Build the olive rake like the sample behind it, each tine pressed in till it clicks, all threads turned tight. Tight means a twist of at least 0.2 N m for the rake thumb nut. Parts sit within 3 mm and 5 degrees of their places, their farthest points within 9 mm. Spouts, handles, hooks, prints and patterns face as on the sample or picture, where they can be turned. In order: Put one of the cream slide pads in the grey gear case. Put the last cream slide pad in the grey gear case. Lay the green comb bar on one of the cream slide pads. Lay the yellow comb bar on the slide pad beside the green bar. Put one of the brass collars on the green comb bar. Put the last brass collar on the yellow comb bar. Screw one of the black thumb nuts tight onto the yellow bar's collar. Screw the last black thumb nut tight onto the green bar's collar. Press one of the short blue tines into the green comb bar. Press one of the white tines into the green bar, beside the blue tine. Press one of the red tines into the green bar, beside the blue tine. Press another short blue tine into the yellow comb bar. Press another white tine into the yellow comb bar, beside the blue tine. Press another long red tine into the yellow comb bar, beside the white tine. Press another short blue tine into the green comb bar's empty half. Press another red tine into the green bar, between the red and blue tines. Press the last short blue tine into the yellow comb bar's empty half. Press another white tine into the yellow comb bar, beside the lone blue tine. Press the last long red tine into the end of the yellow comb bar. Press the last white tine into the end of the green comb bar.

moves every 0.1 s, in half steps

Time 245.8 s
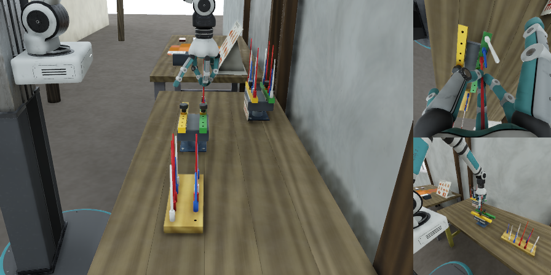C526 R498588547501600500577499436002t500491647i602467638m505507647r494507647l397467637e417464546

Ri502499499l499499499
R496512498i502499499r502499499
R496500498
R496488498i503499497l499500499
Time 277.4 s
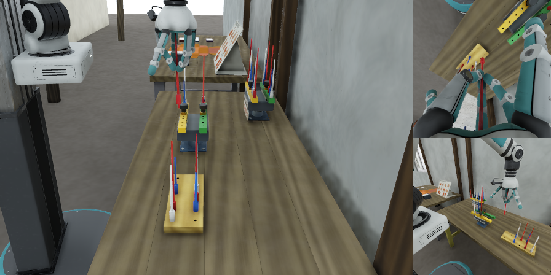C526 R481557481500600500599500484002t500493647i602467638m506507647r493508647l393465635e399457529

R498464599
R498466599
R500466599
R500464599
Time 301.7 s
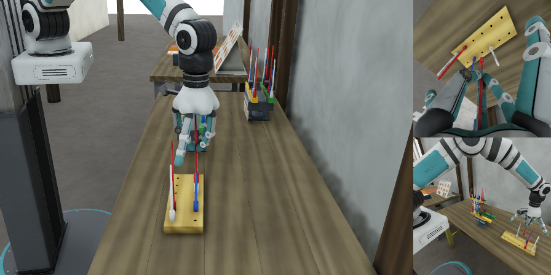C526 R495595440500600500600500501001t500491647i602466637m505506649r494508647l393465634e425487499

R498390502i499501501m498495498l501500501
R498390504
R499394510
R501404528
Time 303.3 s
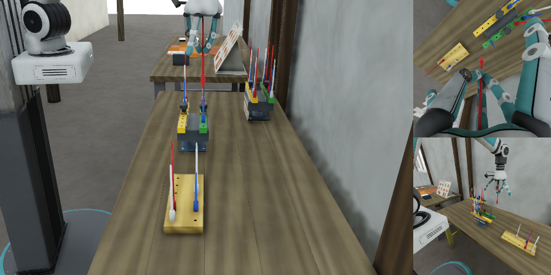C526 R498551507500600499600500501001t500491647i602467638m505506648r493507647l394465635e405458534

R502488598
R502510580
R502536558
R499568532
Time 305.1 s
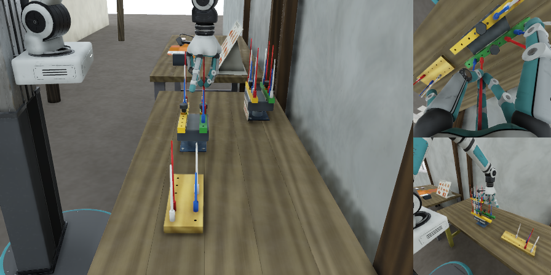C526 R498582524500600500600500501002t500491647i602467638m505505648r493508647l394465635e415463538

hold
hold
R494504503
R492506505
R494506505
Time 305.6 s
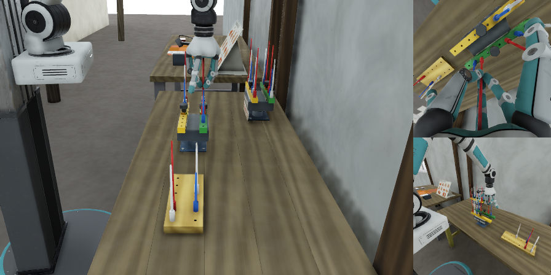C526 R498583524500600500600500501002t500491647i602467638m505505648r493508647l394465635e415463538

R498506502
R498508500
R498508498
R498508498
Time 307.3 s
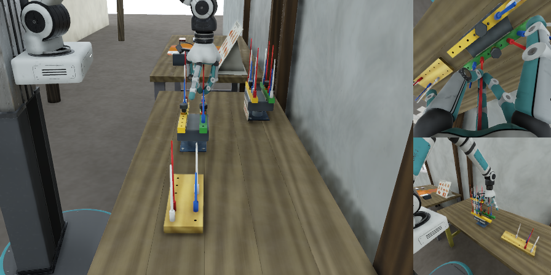C526 R498588524500600500600500501001t500491647i604466636m505505648r494507647l393465634e418464538

R498488498
R498480498
R498480498
hold
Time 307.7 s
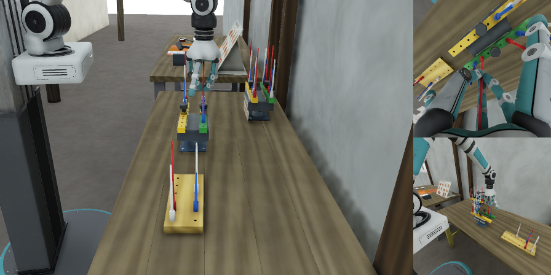C526 R498586524500600500600500501002t500491647i605466636m505506648r494508647l392465634e416463538

hold
R498494498
Rt500502499m498497498
R498494498t500501500m499499500r500499500
R498490498t500499500m500500499r500501500
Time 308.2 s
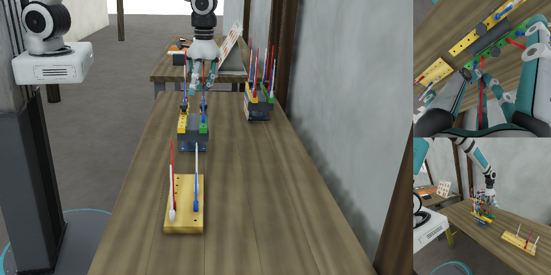C526 R498585524500600500600500501003t500490647i605466636m506507649r494508648l392465634e416463538

R498476498m500501499
R498458498t500499500m500501499r499501500
R498432500t500499500m501501499r499501500
R498408500t500497500m502503499r498503500
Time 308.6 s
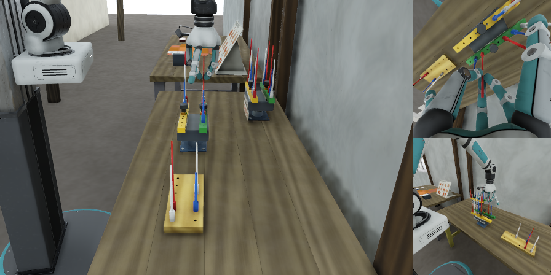C526 R498573524500600500600500501006t500489647i605466636m507508648r493509648l392465634e412461539

R498396498t500494500i502499498m504507499r496505500l498500499
R497394494500498502500i505498496r497505499l497499497
R498404480500496502500t500496499i506498495m502504499r498503499l497499497
R498418464500494502500i505498496m501501500l496499496
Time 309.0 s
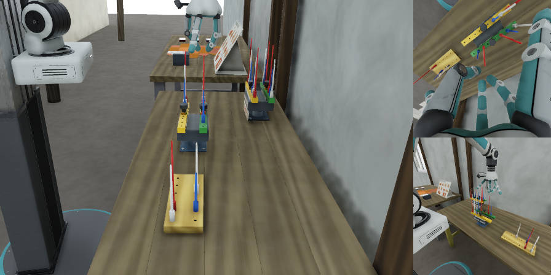C526 R498554522500600500600500503017t500483647i610464632m510514647r490513646l392465633e403457540

R497446444500492504500l496499496
R497478426500492504500i502499498
R495512410500492502500l498499498
R495536404500492502500
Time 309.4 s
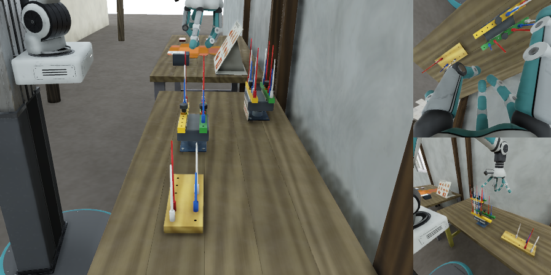C526 R497548507498600500600502509018t500483646i612463630m510514647r490514646l391465633e405458535

R495548404500490502500
R497552404500490502500l496499496
R495552406498492502500
R495552406498492502500
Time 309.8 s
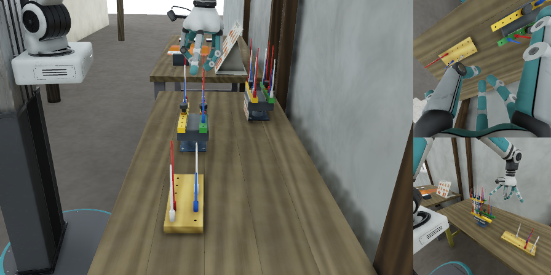C526 R497561483495600500599505517018t500482646i613463629m510514647r490514646l392465633e412463526

R493552406498490500500l498499498
R495552406500490500500
R495550408500490502500
R495552408498492502500
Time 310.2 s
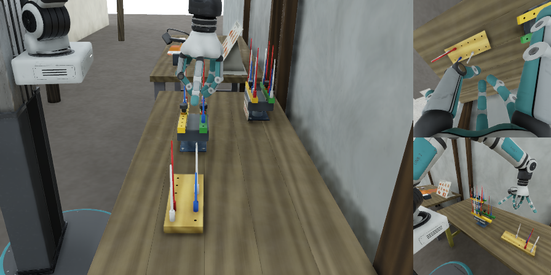C526 R496573462494600501597506524019t500482646i613463629m510514647r490514646l392465634e419472515

R495552408498492502500l496499496
R495554410500490502500
R496558414500490502500l494498494
R494564418498492500500
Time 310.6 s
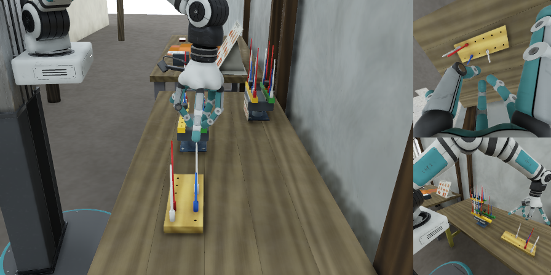C526 R496586442492600501595508531019t500482646i613463629m510514647r490514646l391465633e426485503

R495574428498492500500l494498494
R496584442498492502500l496499496
R498594462498494500500
R498600482l496499496
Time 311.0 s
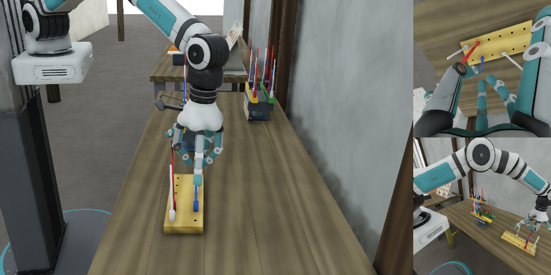C526 R495606431491600500593508536019t500482646i613463629m510514647r490514646l390464632e430500493

R497600494
R498594500
R496574502
R498550502500500500500
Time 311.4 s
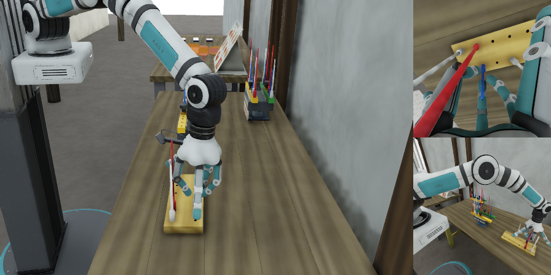C526 R495625430491600500593508536019t500482646i613463629m510514647r490514646l389464631e434512490

R498522502
hold
R498496502
hold
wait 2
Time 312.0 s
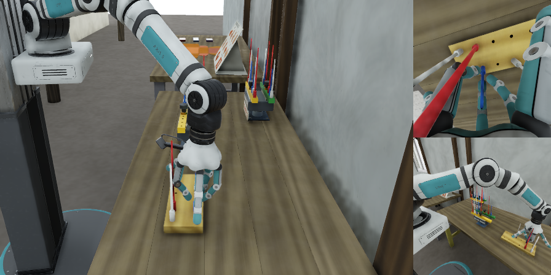C526 R495627430491600500593509536019t500482646i613463629m510514647r490514646l389464631e434514489

hold
R496498504
hold
R498496502
hold
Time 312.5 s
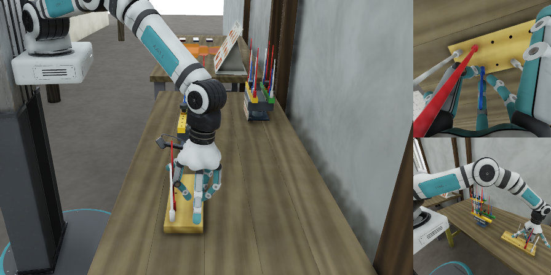C526 R495627431491600500593509536019t500482646i613463629m510514647r490514646l389464631e434514489

hold
R498504500t500503500m497497499r502498500l498499498
R498508500t500504500m496495499r502496500
R498506500t500504500m497496500r503496500
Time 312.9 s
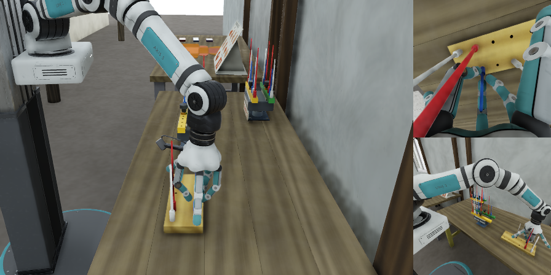C526 R495627431491600500593509536016t500484646i613463629m509513647r491513646l389464631e434515489

Rt500504500m497496500r503496500
Rt500504500m497496500r503496500
Rt500504500m497496500r503496500
Rt500504500m496495502r504495500
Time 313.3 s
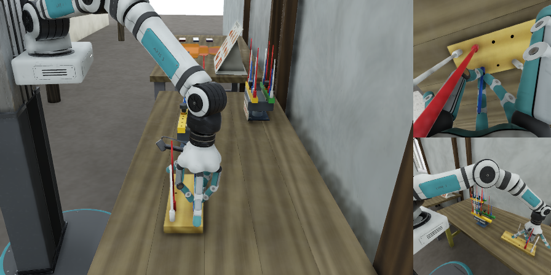C526 R495628431491600500593509536004t500490646i613463629m506508647r493508647l389464631e434515489

Rt500501500r504495502
Rt500503498i499501501m497496496r502497497l499500499
Ri497501503l501500501
Ri496501504l503501502
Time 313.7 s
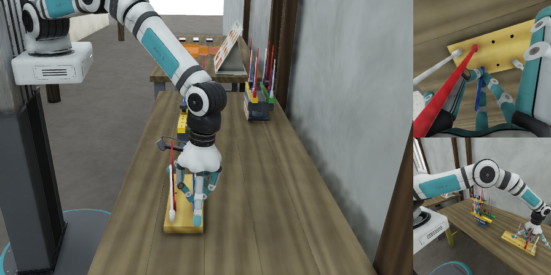C526 R495628431491600500593508536002t500489647i612464630m505506648r494506648l390464632e434515489

R498494502i496501504m498498497l503501502
R498486502l502501502
R498470502i498501502l505502504
R498454502
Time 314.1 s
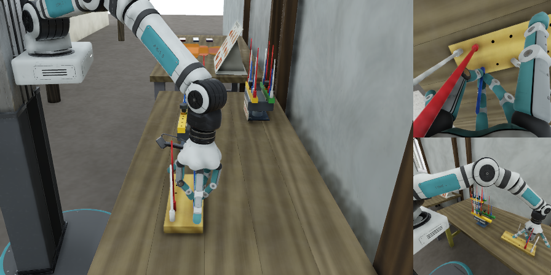C526 R495626431491600500593508536003t500490646i607465634m506507647r494507647l392465634e434513490

R498426500l502501502
R498404500l502500501
R496390502500502500500
R495390509l500500499
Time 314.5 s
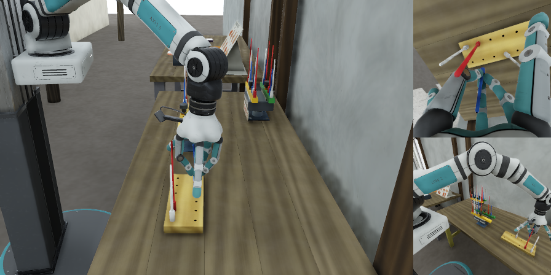C526 R495606431491600500593508535003t500490646i607465635m506507647r494507647l398467638e431502492

R492392521500506500500l501500500
R486400538500510500500
R476418559500512500500
R468438580502512500500
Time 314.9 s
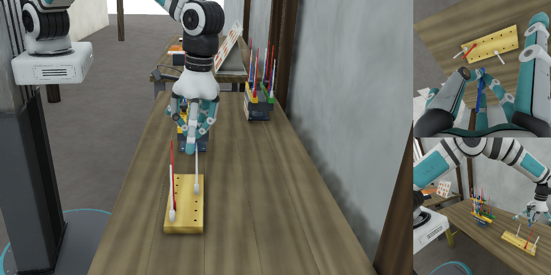C526 R492585438492600500595508529003t500490646i607465635m506507647r494507647l398467637e425486500

R463464594502512500500
R462484600500512502500
R460498602500512502500
R460502602500512500500
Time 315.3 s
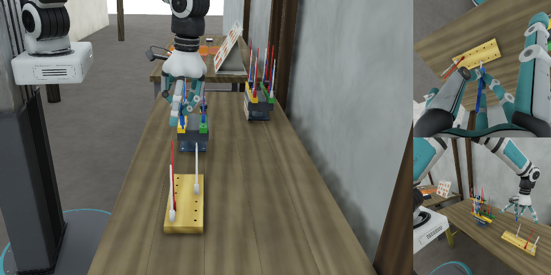C526 R484581460491600501598508520003t500490646i607465635m506507647r494507647l398467638e416471512

R460504602502512500500
R460504602502512500500
R460504602502512500500
R460504602502512500500r503498499
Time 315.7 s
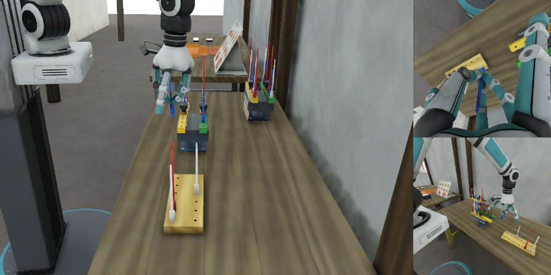C526 R476582482492600502599508511003t500490646i607465635m506507647r494507647l398467638e408462524

R466504604500512502500
R474504605500512502500
R488504604502512500500
R506504600502512500500
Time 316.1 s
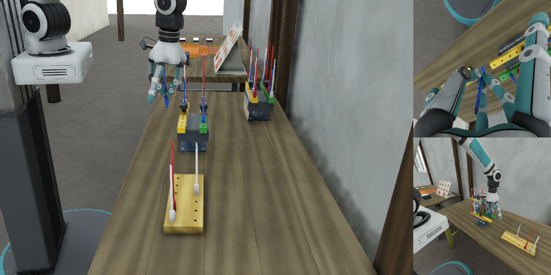C526 R470584503492600502600508502003t500490646i607465635m506507647r494508647l398467638e402457533

R533508587502510500500
R551516571502510500500
R547536550502508500500
R531554529502506500500
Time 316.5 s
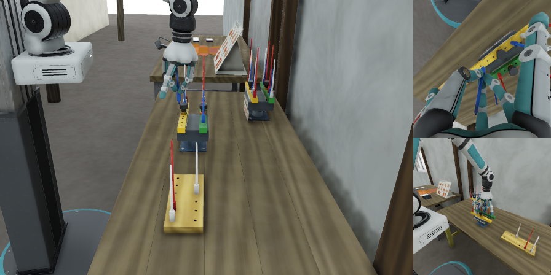C526 R479588522492600503599509494003t500490646i607465635m506507647r494508647l398467638e409459537

R513556513
R502546502
R498524498
hold
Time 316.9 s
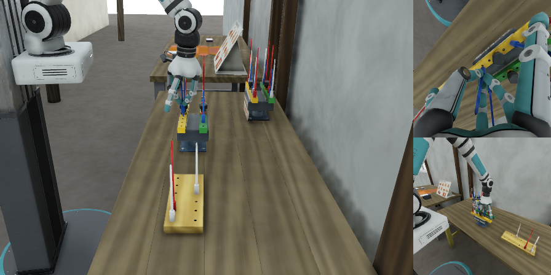C526 R481598524492600504599509493003t500490646i607465635m506507647r494508647l398467638e416463536

hold
hold
R498500498
hold
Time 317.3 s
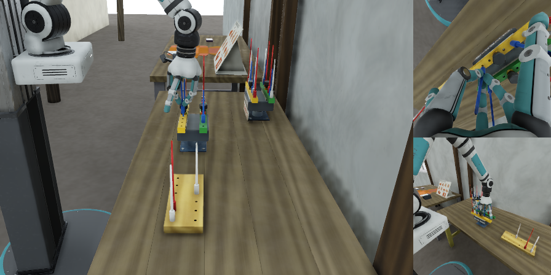C526 R481598523492600504599508493003t500490646i607465635m506507647r494508647l398467638e416463536

R496504496
R496506496
R498506498t500502499r501497498
R498506498
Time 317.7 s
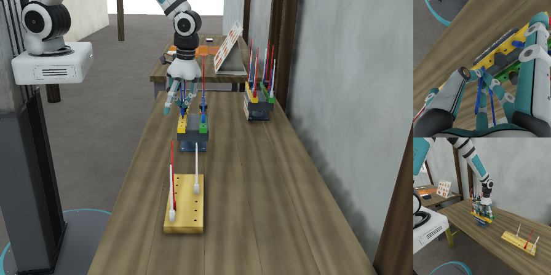C526 R481600523492600504599508493003t500490646i607465635m506507647r494507647l398467638e417464536

R498508498
R498508498
R498508500
R498506500
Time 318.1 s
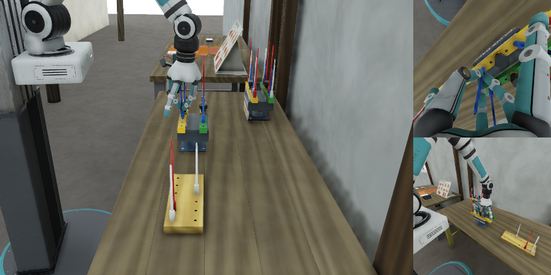C526 R481602523492600504599508493003t500490646i607465635m506507647r494507647l398467638e418465535

hold
hold
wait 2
R498500498
hold
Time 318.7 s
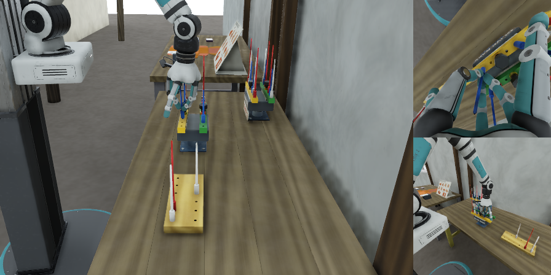C526 R481602523492600504599508493003t500490646i607465635m506507647r494507647l398467638e418465535

hold
hold
R498508500495500492500
R498516502492500485500r502498499l499500500
R498516502495500486500t500501499
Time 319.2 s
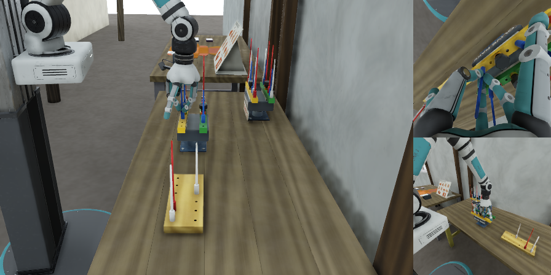C526 R481604523498600501600502492002t500490646i607465635m506506647r494507647l398467637e417464536

R496518500r502499499l499500499
R496524500i501500499m498499499l499500499
R496528500
Rl498499499
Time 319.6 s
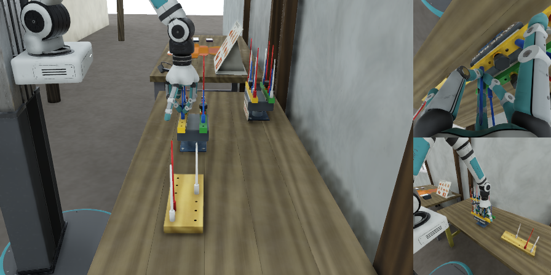C526 R482605523501600500600499492001t500490646i606466635m505505645r495506646l397466637e417464536

R494524499i502499498
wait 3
R496522498
R496512498
R496500498
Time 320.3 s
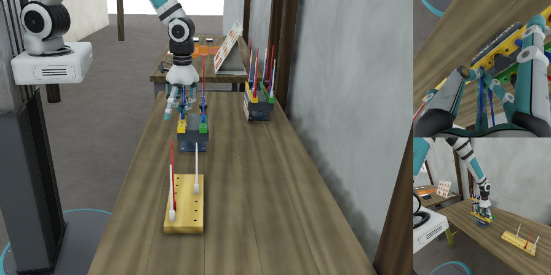C526 R481605523501600500600499492002t500489646i605466636m506505646r494506646l395466636e417464536

R496488498
R496478498i504499497l499500499
R496480498
Rm497497498
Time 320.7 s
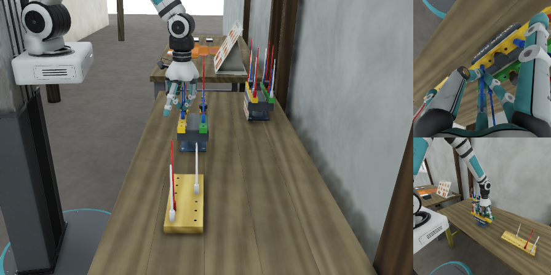C526 R481602523500600500600500492003t500490646i607465634m506508647r495508647l395466635e415463537

Rr501498499
hold
Rt500501500m498497498r501499499
R498496500m499499500r500499500
R498492500t500499500m500501500r500501500
R498476500m500501500
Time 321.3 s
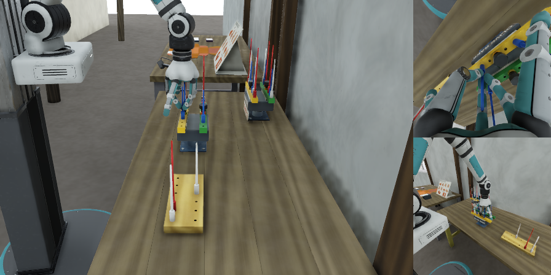C526 R481601523500600500600500492004t500490646i608465633m506508648r494508647l394466635e414462537

R498458498t500498500m501501500r500501500
R498430498t500498500r499501500
R500408498t500497500m502502500r498503500
R501396490500496500500t500495500i501500499m504505499r496505500l498499498
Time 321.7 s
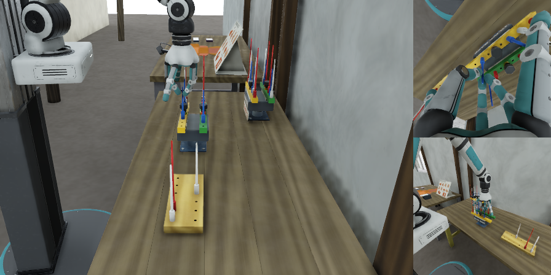C526 R481590523500600500600500492007t500488646i608465633m507509648r494509647l394466635e405458539

R502398476500492500500i503499497m503505499l495499496
R507418453500490500500l495498496
R511444433500488502500l495499496
R515476412500486502500
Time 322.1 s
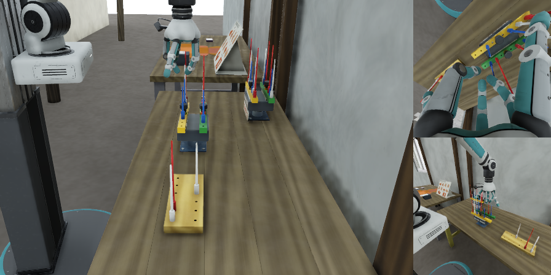C526 R483569514500600500600500500018t500483646i608465634m510514647r490514647l389464631e398455538

R518504400500484500500
R518522396500484500500
R516530396498484500500
R516534398498484500500
